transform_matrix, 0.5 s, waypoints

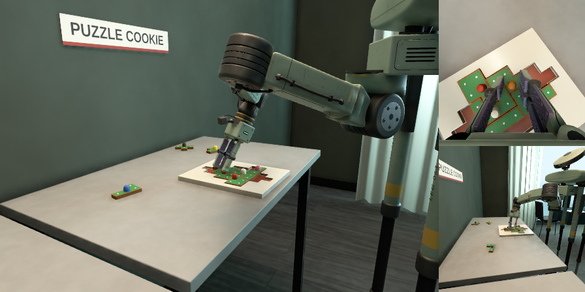R 621 -94 48, 36 29 -88, 63 -78 0, 30. Base. Camera 421 811 336, 22 -95 -24, -97 -23 0
matrix: 0.686 0.631 0.361 0.621 0.559 -0.776 0.294 -0.094 0.466 0.000 -0.885 0.048; gripper: 0.030
base: 0.000 0.000 0.000

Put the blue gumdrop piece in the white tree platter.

matrix: 0.694 0.621 0.364 0.666 0.550 -0.783 0.290 -0.058 0.465 -0.001 -0.885 0.091
